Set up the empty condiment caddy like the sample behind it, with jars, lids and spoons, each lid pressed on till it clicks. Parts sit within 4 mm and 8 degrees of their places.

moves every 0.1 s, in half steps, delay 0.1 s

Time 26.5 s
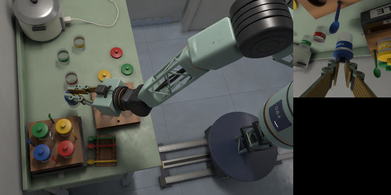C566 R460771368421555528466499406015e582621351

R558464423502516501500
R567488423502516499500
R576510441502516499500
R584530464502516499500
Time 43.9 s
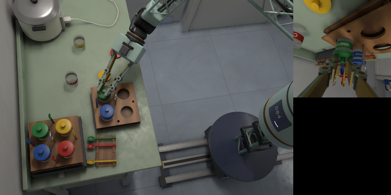C566 R490787383452549427583500445025e582640423

R505476505502504499500
R506460500510510497500
R504454493517518494500
R502452485523524492500
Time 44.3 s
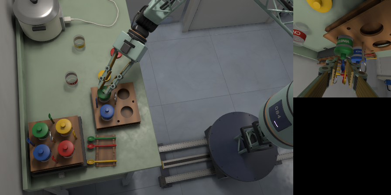C566 R491783384450551430582501442025e584635422

R500460477527526491500
R500468467530526488500
R499476457531524486500
R498486451531524486500
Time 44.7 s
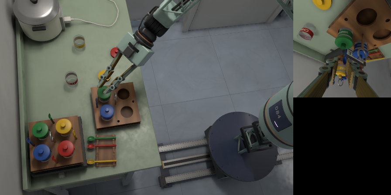C566 R491773378442566452569509428025e593611401

R499494449531522484500
R500502446531522484500
R498508445530524482500
R498514443530524480500
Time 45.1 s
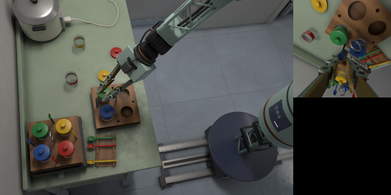C566 R491772368444579475559517421025e596602379

R499514447526522481500
R501514454520518482500
R500514461516516483500
R495510466513516486500
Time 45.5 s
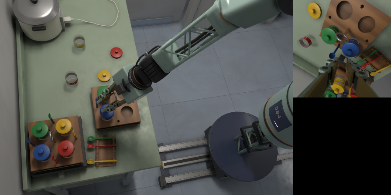C566 R491776358452588495550523417025e595602362

R495512464513518486500
R496516460514520482500
R496522453513524478500
R497524449510526475500
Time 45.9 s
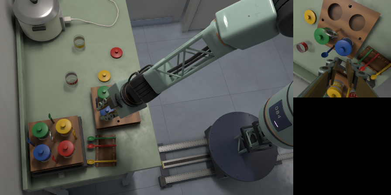C566 R491779350463593509542525413025e592607350

R497526449506528474500
R499530449501528473500
R500532451497528472500
R501530454492526471500
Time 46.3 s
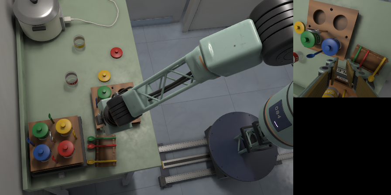C566 R491784340484597517528521406025e585620340

R499530457489524472500
R500532459486522471500
R499532463482522472500
R499536465481518474500
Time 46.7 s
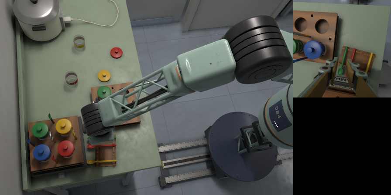C566 R491790330508599512514510402025e575636339

R499534471482514480500
R500530484
R499522496495502497500
hold
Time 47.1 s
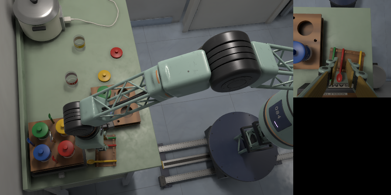C566 R491796325521598502507501400025e570647340

hold
hold
hold
R496520501500500500495
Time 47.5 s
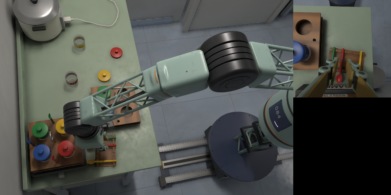C566 R491797325521598501507500400025e570647341

R495538503500502500500
R495552503
R497544503
R498532501
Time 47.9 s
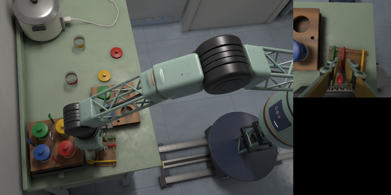C566 R490804326521598501506500400020e567654341

R500522500
R500508500
hold
hold
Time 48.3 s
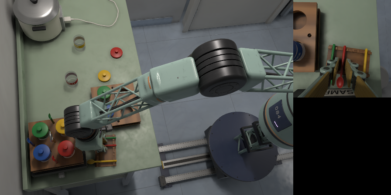C566 R490808326521598501506500400020e567655341

R500500500500500500487
hold
hold
hold
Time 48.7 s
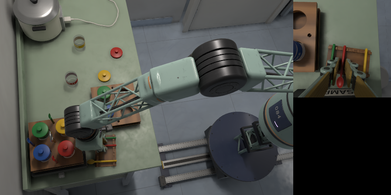C566 R490808326521598501506500400008e567655341

hold
hold
R500494500500500500497
R500486500
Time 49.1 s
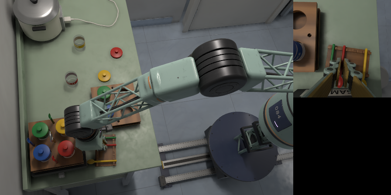C566 R490808326521598501506500400007e567655341

R503476503500500506500
R506470507498502515500
R511468512496504524500
R510474514493506529500
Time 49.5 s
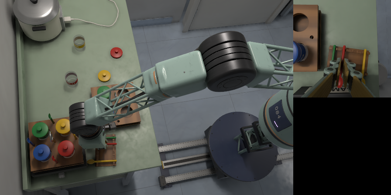C566 R491803327511599500505499400006e571643342

R512480513494506533500
R512480513494506533500
R512478513496506532500
R510480516496506532500
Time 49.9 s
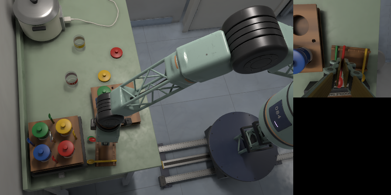C566 R493799329491599495502495400006e578629345

R511482518498506532500
R513482517498506532500
R512484515498506532500
R513484517498506533500
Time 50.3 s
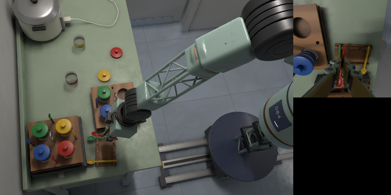C566 R496795333468594494498493400006e585617347

R515484519501504535500
R516484521501504535500
R515486525503506534500
R514488523503506536500
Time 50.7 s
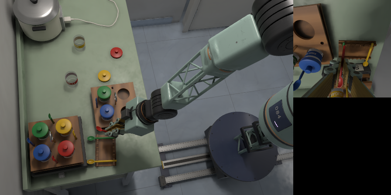C566 R499792337443582495497492400006e589612348

R516488523503506536500
R516490523505504536500
R514490523505504536500
R516492523506504538500
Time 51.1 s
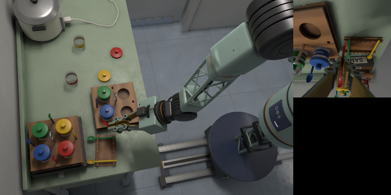C566 R503789342424565498496493400006e585617346

R516494523506504538500
R516496523508504537500
R514498523508504539500
R517500525509504541500
